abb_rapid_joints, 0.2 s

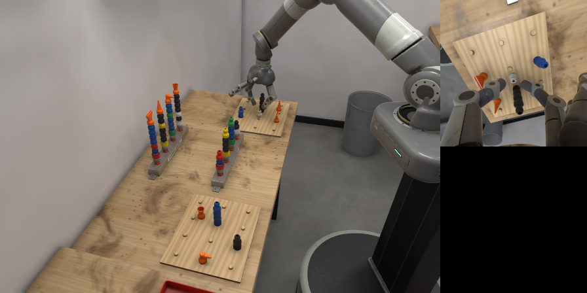R joints 51 52 -10 85 1 48 -38, 399 -541 76, 4 -3 -100, 74 -67 5, 30, tips 0 -28 176, 30 125 157, 0 25 178, -30 125 157. Torso joints 805. Base. Camera 708 776 840, -8 -80 -60, -99 12 -2
MoveAbsJ [51.2,52.2,-10.5,85.0,1.1,48.3,-37.7], vmax, fine, tool0;
g_MoveTo 29.8;
Set_thumb [0.0,-27.8,175.7];
Set_index [30.3,124.6,156.8];
Set_middle [0.0,25.3,178.0];
Set_ring [-30.3,124.6,157.0];
Set_torso [804.7];
Set_base [0.0,0.0,0.0];

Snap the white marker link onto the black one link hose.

MoveAbsJ [52.2,54.0,-10.3,83.9,1.8,46.9,-37.6], vmax, fine, tool0;
g_MoveTo 30.1;
Set_thumb [0.0,-28.4,175.7];
Set_index [30.3,124.0,157.4];
Set_middle [0.0,25.9,177.9];
Set_ring [-30.3,124.8,157.4];
Set_base [-0.1,0.0,0.0];
